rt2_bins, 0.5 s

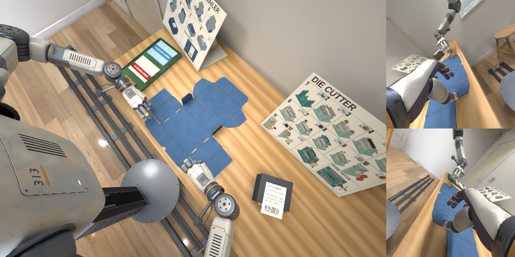R 335 -158 59, 0 42 -91, -2 91 42, 42, tips 15 18 124, 24 75 125, 6 75 125, -10 40 66, -21 39 60. L 329 179 60, 1 -42 -91, -2 91 -42, 42, tips 15 -19 124, 24 -75 125, 6 -75 125, -10 -40 66, -21 -39 59. Base. Camera 345 -238 798, 15 28 -95, 77 -64 -7

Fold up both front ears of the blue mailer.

0 128 128 128 128 128 128 144 128 128 128 128 128 128 128 128 128 128 128 128 128 128 128 128 128 128 128 128 128 143 128 128 128 128 128 128 128 128 128 128 128 128 128 128 128 128 128 128
